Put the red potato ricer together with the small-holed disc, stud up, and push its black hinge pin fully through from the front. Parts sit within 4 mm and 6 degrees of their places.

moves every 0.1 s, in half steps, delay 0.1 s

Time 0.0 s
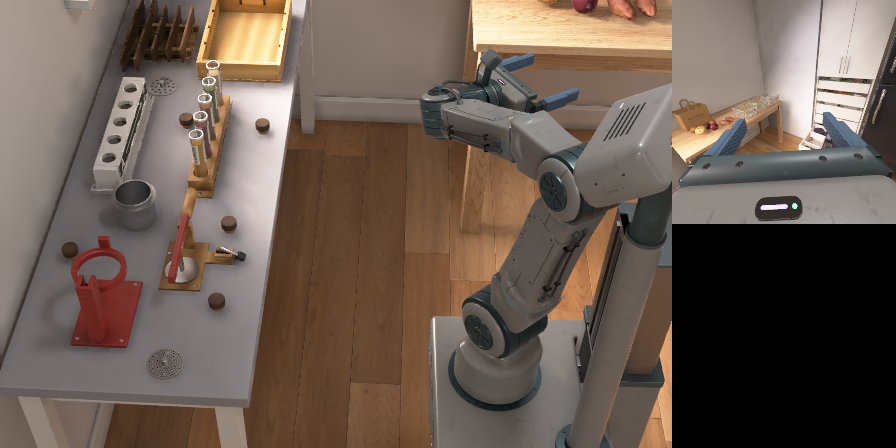C546 R593780611586507551551496414110e584747508

hold
B504500500
B516500500
B532500500
B546500500
B556500500
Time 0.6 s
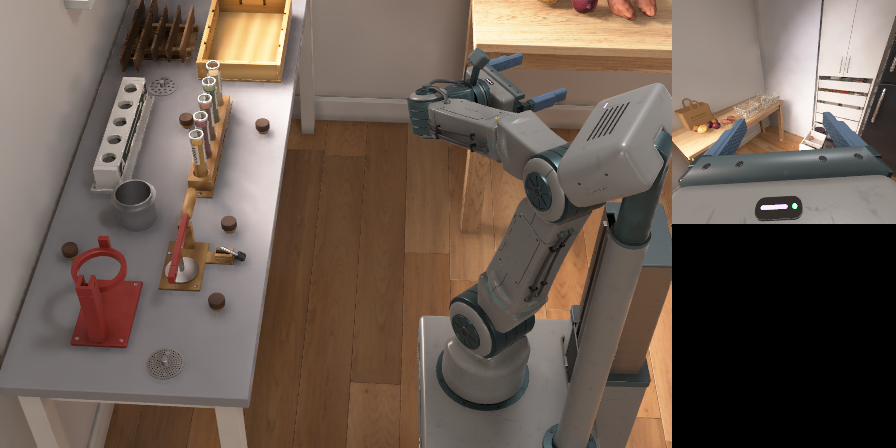C546 R585780611586507551551496414110e578747509

B562500500
B563500500
B558500500
B548500500
B534500500
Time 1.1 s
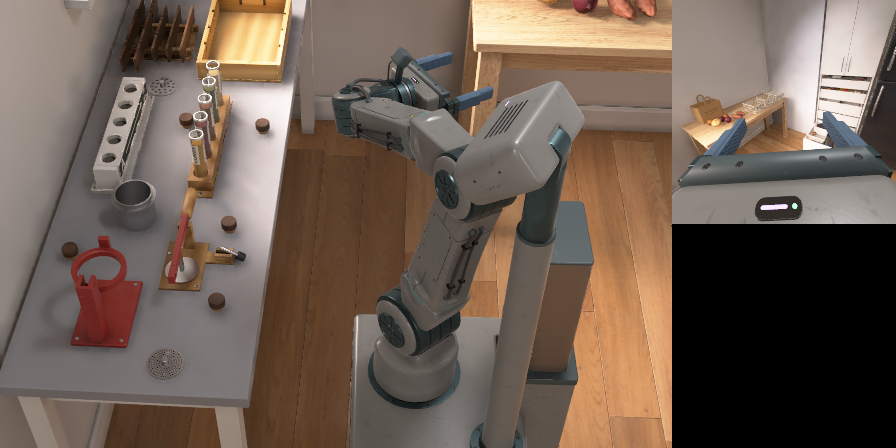C546 R554780612586506551551495414110e549747510

B518500500
hold
hold
hold
hold
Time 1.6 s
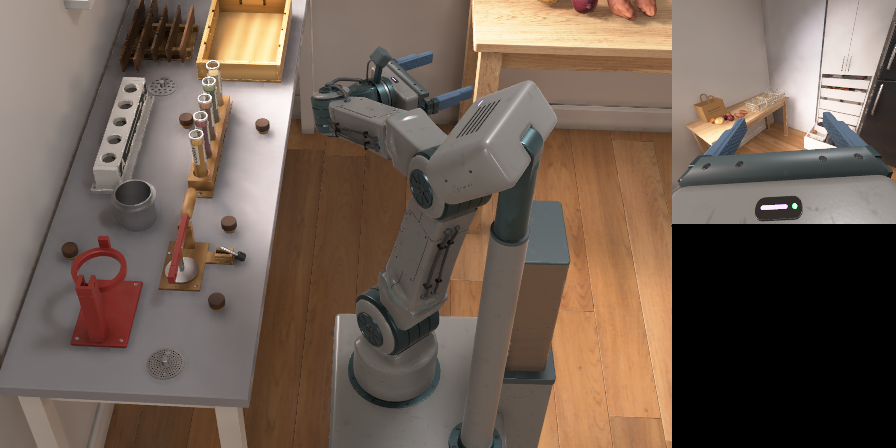C546 R548780612586507551551496414110e539747510

hold
hold
R491508494503504505500
R478520486506508511495
R463532478509514518500
R454542472512518524497
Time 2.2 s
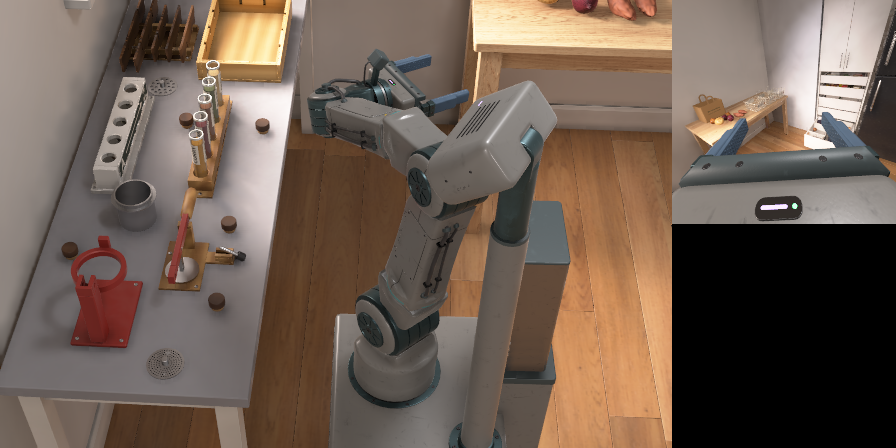C546 R546782611587508549549499413105e538746511

R446548469514520527500
R445552467516522529497
R445552465516522529500
R443552467516522529496
R443552467516522529500
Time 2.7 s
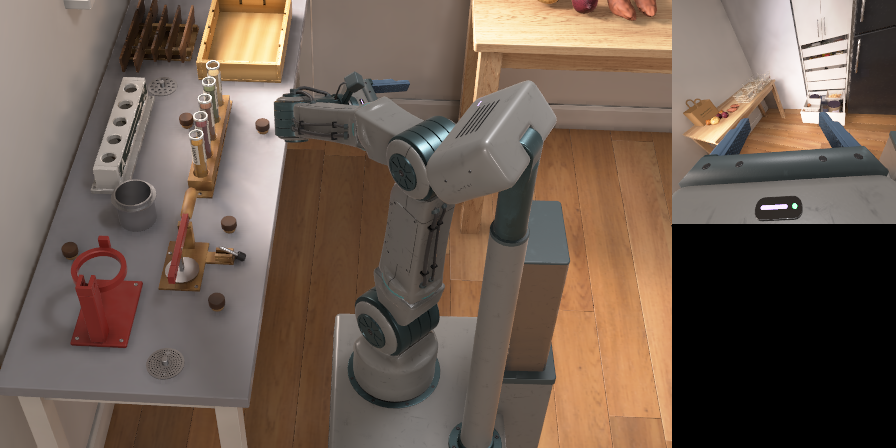C546 R535793604590522537534518408099e532745519

R443552467515522531497
R443552467515522531500
R443552467514522528497
R440552468514522528500
R440552468516522529496
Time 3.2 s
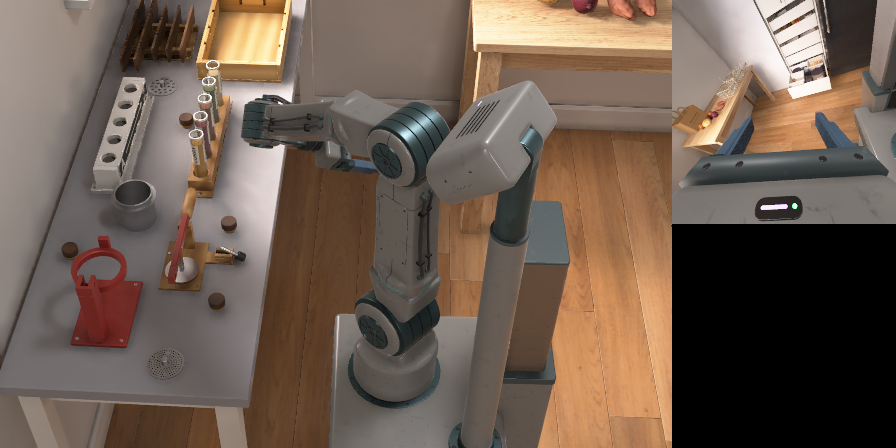C546 R519807594588542523506538408089e525744526

R440550468515522531500
R440550468516520529497
R440552468516520529500
R440552468516522529497
R438552470513522530500
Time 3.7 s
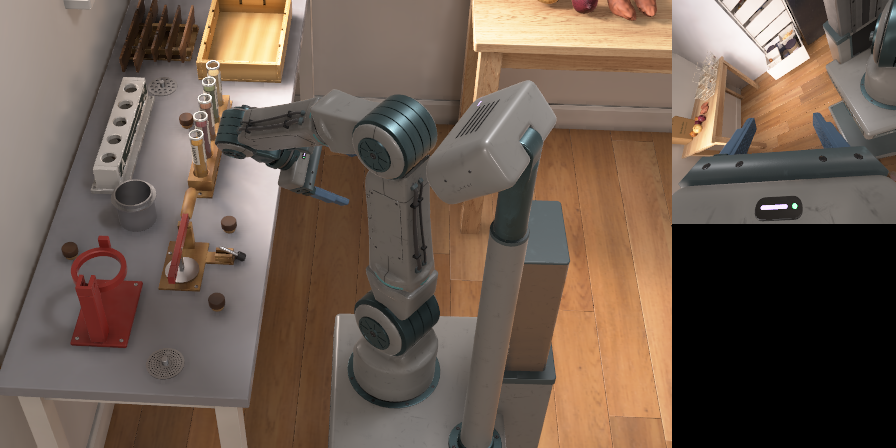C546 R504821586578561515479548415082e520744529

R436552470513522530496
R436552470514524528500
R434552467514526527496
R434554467512526526500
R433554465512528524497
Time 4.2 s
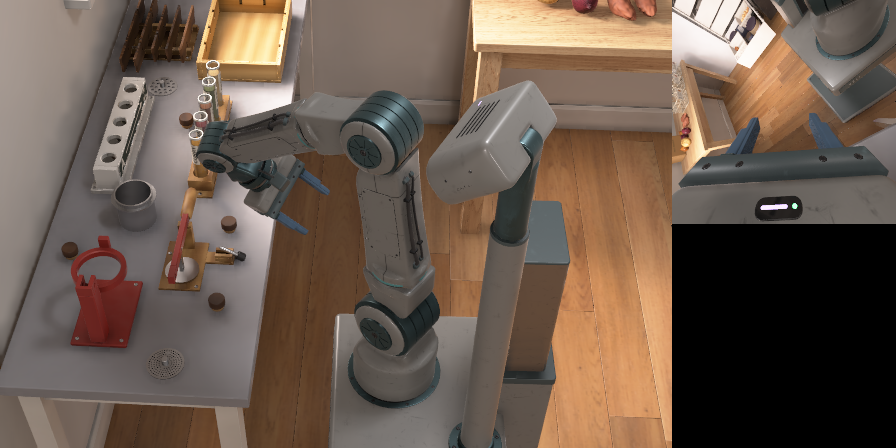C546 R487834578564577509451550429071e516745532

R433554465510530524500
R431554465509532522496
R431556465509532522500
R429556462507532519496
R429556464507532521500
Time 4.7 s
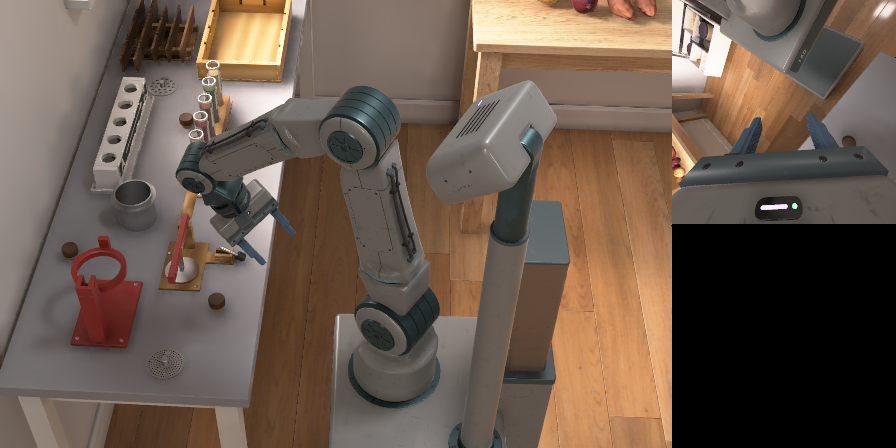C546 R470848568549587502425543450064e507746537

R431554465507532521496
R431554465509532522500
R431554465509532520496
R428554466507532521500
R428554466507532521497
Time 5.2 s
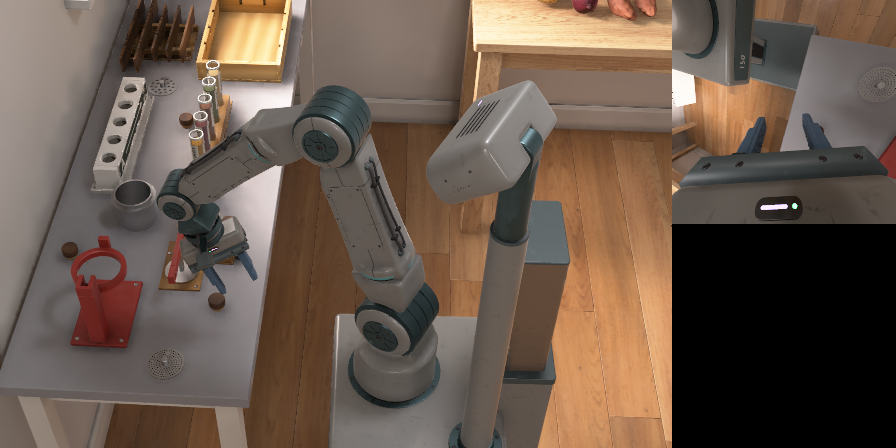C546 R452862559533594497408531476052e497749540

R428554466507532521500
R430554467507534519496e458518510
R430552467507534521500e457520505
R430552467509532522496e456520499
R432550467509530520500
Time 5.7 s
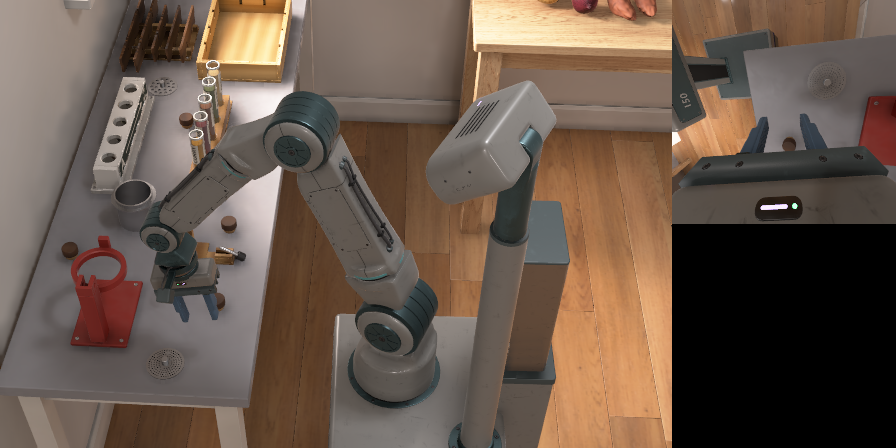C546 R435876550515599496401515506045e486754542

R438546472507528517500
R451536480506522515500
R466524484502516511500
R483512491501508506500
hold
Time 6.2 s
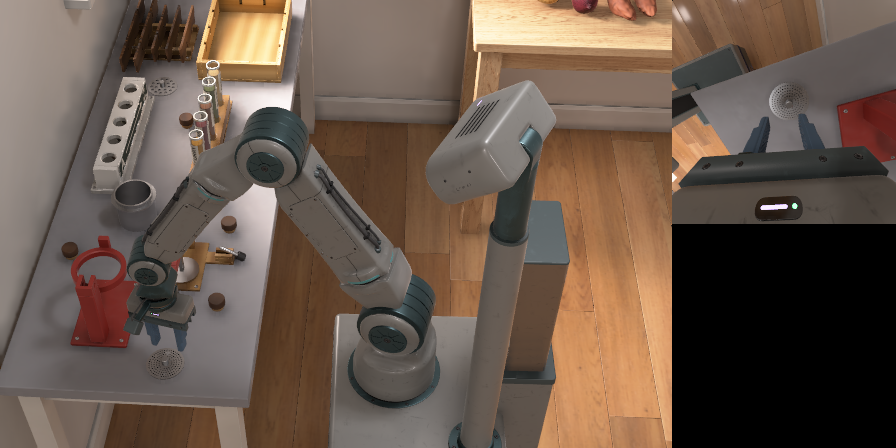C546 R421886544501600500404501528041e476759540

hold
hold
hold
R494516497
R489534492500500498500
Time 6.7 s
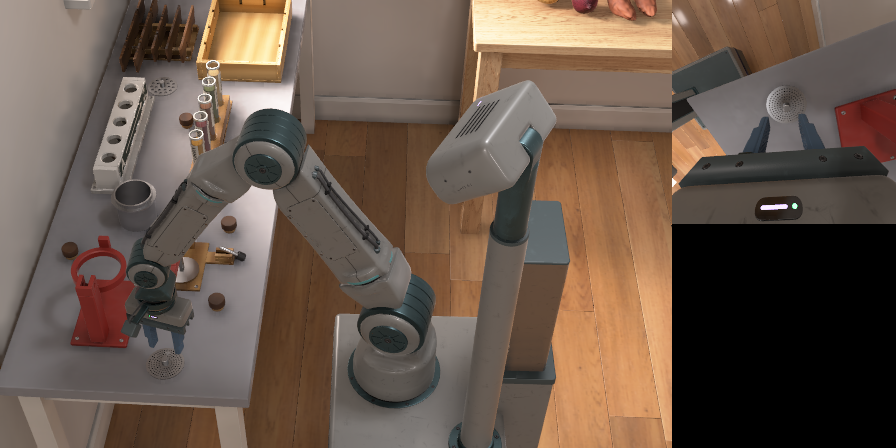C546 R420887543500600500404500529041e475759539

R489546492
R495542495
R498532500
R500520500
R500510500
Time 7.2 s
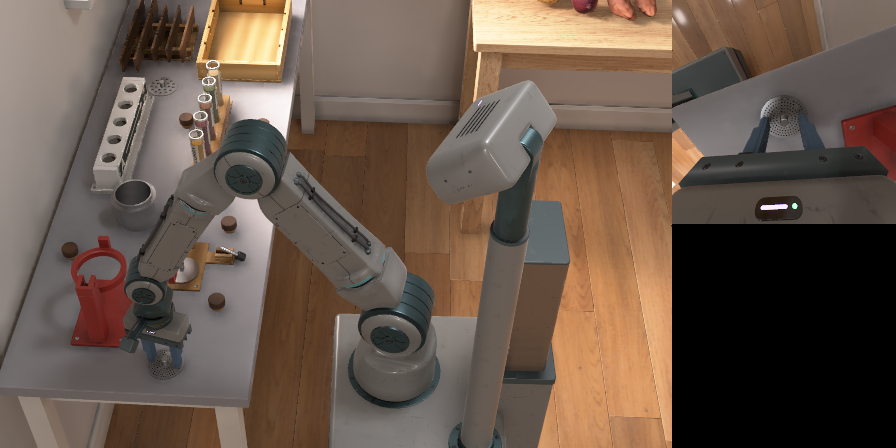C546 R418897542501600500404501529041e468764539

hold
hold
R500500500500500500460
hold
hold
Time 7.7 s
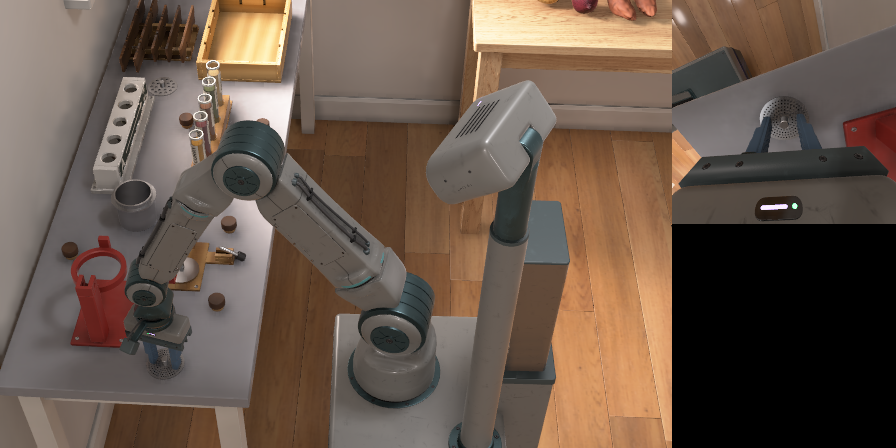C546 R418897542501600500404501529020e467765539

hold
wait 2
R498478500
R497454504500502500500
R496424515500510502500
R496408528498518502500
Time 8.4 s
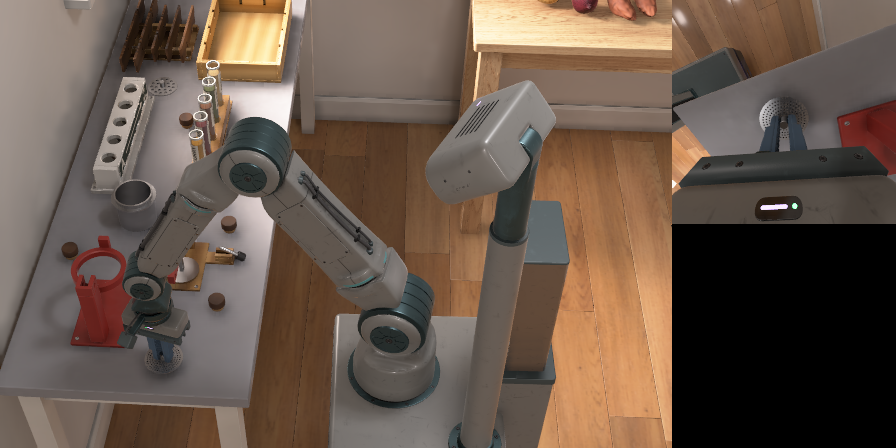C546 R418892542501600500405501530012e469763539

R492396537495524503500
R491396543495528503500
R487404559497530504500
R482416574497532504500
R479440592495532503500
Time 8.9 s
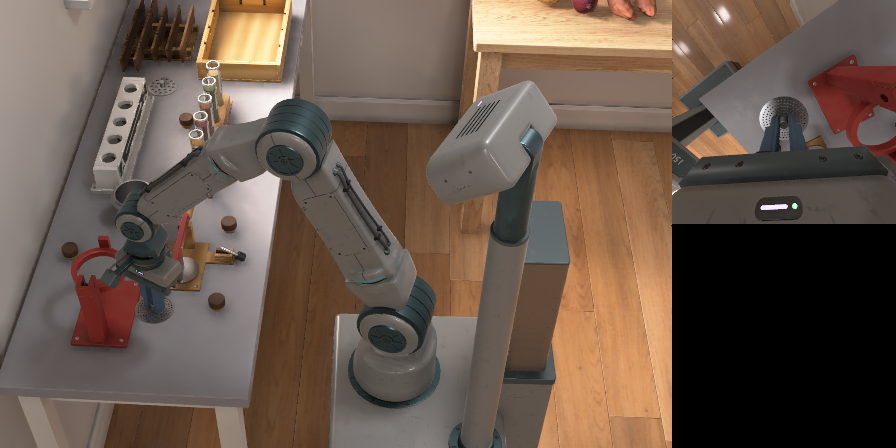C546 R415867554497600498414499551012e484754539

R475464603495532503500e496510540
R474488611497530504500
R474502613497530504500
R474508613497528506500
R474508613497528506500
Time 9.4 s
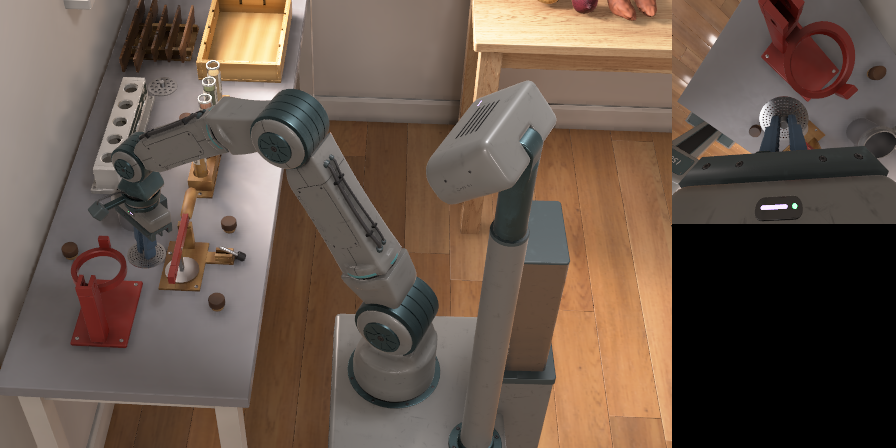C546 R409860580494600495431499573012e482757548

R476508616499528504500
R474508613499528504500
R474508613497528504500
R474508613497528504500
R476508614497528504500
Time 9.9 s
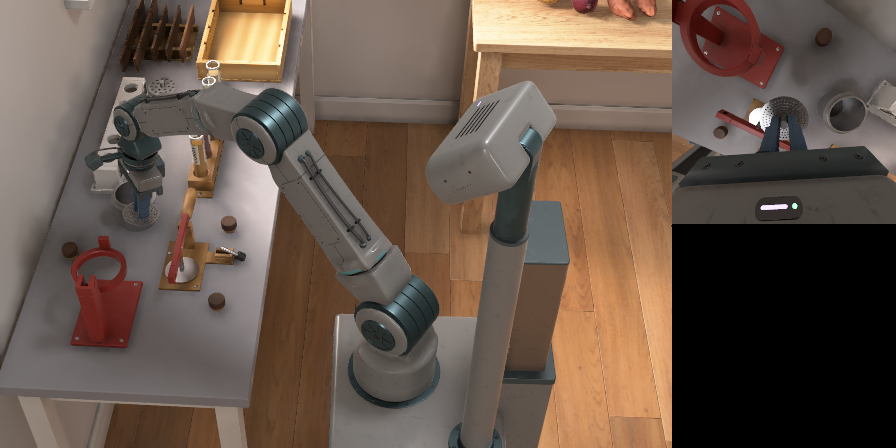C546 R402863610489599495451499587012e474767562

R474510611497528504500e475564567
R475514605497528506500
R479524596497526506500
R486532565499520504500
R493534533500512502500
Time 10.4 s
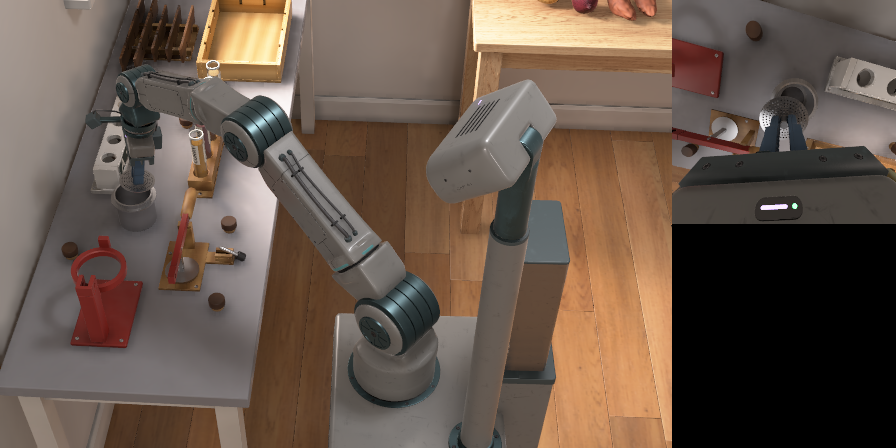C546 R396867636485599495473501596012e467784578

R496522510500506502500
hold
hold
hold
hold
hold
